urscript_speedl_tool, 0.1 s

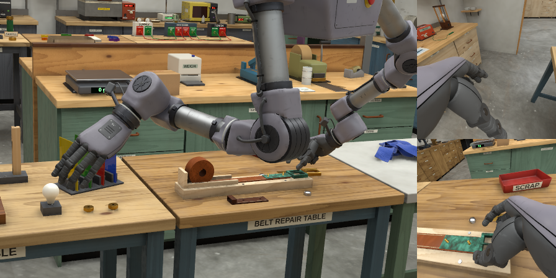R 317 610 2023, -62 75 -23, -26 8 96, 33, tips 15 14 124, 23 79 126, 5 43 74, -11 40 66, -27 38 59. L -256 434 1323, -44 87 21, 44 0 90, 96, tips 15 12 123, 26 -105 124, 5 -106 125, -16 -106 122, -40 -102 103. Base. Camera 682, 1 26 97, 100 -6 0

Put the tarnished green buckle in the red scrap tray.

speedl(in_tool([-0.052, 0.008, 0.060, -0.08, -0.01, -0.03]), a=5) # right
rq_move(154) # right
set_thumb([0.000, -0.030, 0.000]) # right
set_index([0.010, 0.030, 0.002]) # right
set_middle([0.000, 0.000, 0.000]) # right
set_ring([0.000, 0.000, 0.000]) # right
set_little([0.000, 0.000, 0.000]) # right
speedl(in_tool([0.000, 0.000, 0.000, 0.00, 0.00, 0.00]), a=5) # left
rq_move(0) # left
set_thumb([0.000, 0.000, 0.000]) # left
set_index([0.000, 0.000, 0.000]) # left
set_middle([0.000, 0.000, 0.000]) # left
set_ring([0.000, 0.000, 0.000]) # left
set_little([0.000, 0.000, 0.000]) # left
set_base([0.000, 0.000, 0.00])
